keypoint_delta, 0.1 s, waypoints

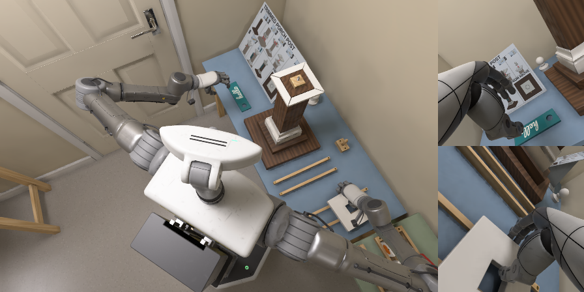R 476 1324 244, 18 98 3, -48 6 87, 50, tips 13 18 134, 25 84 135, 7 84 135, -12 84 131. L -79 1137 725, 34 93 15, -85 37 -38, 54, tips 13 -16 134, 25 -86 135, 6 -86 135, -11 -86 131. Base. Camera 1997, -7 93 36, 100 8 0

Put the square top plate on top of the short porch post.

R500493499494502514508499489t503532492i499482497m500490498r500495499 L499501501505497501498500497t500500500i500500500m500501500r500500500
